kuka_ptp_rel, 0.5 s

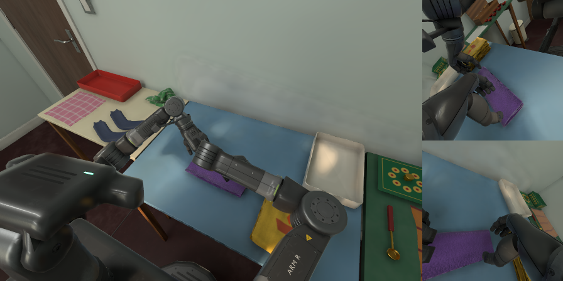R joints 98 20 -85 107 59 -115 118, 499 -74 79, 0 0 -100, 77 -64 0, 52, tips 15 14 124, 21 80 125, 4 80 125, -13 80 121, -28 83 109. L joints 75 26 -45 82 96 -101 -58, 510 102 79, 0 1 -100, 34 94 1, 52, tips 15 -13 125, 21 -80 126, 4 -80 125, -12 -81 121, -27 -83 109. Torso joints 184. Base. Camera 117 -206 725, 58 34 -74, 45 -89 -5

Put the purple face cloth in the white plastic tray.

R: PTP_REL {A1 0.97, A2 1.31, A3 -6.24, A4 1.12, A5 0.07, A6 5.22, A7 3.54}
R: GRIP(47.0)
R: SET_thumb({thumb_x 0.2, thumb_y 0.5, thumb_z -0.4})
R: SET_index({index_x 0.0, index_y -2.2, index_z 0.1})
R: SET_middle({middle_x 0.0, middle_y -2.8, middle_z 0.0})
R: SET_ring({ring_x -0.1, ring_y -1.4, ring_z 0.0})
R: SET_little({little_x -0.1, little_y -1.4, little_z 0.0})
L: PTP_REL {A1 -2.96, A2 0.42, A3 -0.77, A4 0.11, A5 -1.38, A6 2.09, A7 -2.10}
L: GRIP(32.9)
L: SET_thumb({thumb_x 0.3, thumb_y -10.5, thumb_z -0.4})
L: SET_index({index_x -0.1, index_y 7.4, index_z -0.5})
L: SET_middle({middle_x 0.0, middle_y 3.8, middle_z -0.5})
L: SET_ring({ring_x 0.0, ring_y 2.1, ring_z 0.0})
L: SET_little({little_x 0.0, little_y 2.1, little_z 0.0})
